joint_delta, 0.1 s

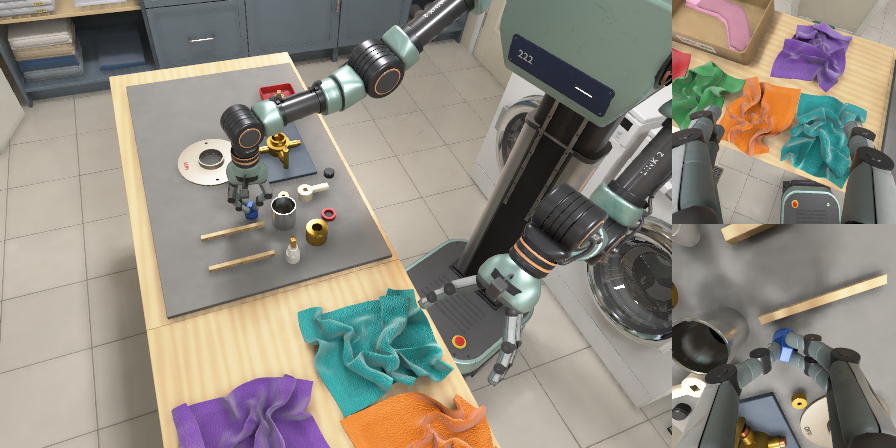R joints 49 9 38 6 -87 26, 641 -327 61, 0 0 -100, 84 -55 -1, 4, tips 0 -11 145, 12 10 146, -12 11 146. L joints 24 0 113 0 -102 90, 603 239 269, 58 0 -82, 0 -100 0, 126, tips 0 75 145, 12 -74 147, -12 -74 147. Torso joints 782. Base. Camera 994 346 933, -43 -46 -78, -78 62 7

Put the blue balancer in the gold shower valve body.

R476507584505443499496t500519489i500487493m500484493 L500500501500500500500 B500500500
